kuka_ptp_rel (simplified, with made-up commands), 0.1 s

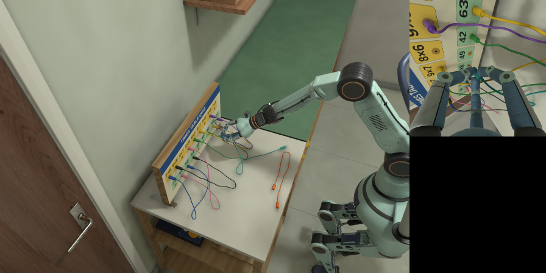R joints -1 25 104 -55 -17 -106, 653 70 134, 75 25 -61, -66 32 -68, 10, tips 0 -15 147, 11 2 145, -12 1 144. Torso joints 193. Base. Camera 259 963 1198, 33 -59 -73, -90 -43 -6

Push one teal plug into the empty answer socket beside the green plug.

PTP_REL {A1 -0.55, A2 2.48, A3 -3.04, A4 -0.36, A5 0.68, A6 0.73}
GRIP(0.0)
